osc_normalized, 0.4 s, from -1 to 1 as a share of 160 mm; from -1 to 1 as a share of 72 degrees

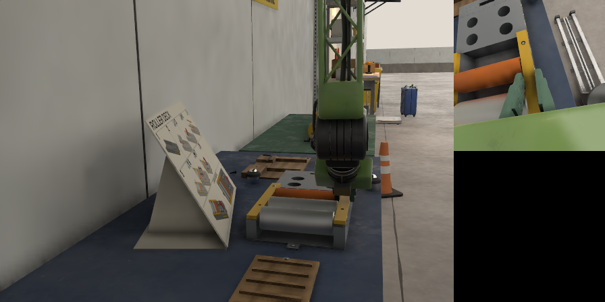R 657 16 60, 33 -63 -71, -89 -46 0, 21. Base. Camera 130 893 384, 70 -68 -21, -70 -71 -3

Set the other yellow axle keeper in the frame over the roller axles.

[0.001, 0.000, -0.029, 0.000, 0.000, 0.000, 0.76, 0.000, 0.000, 0.000]
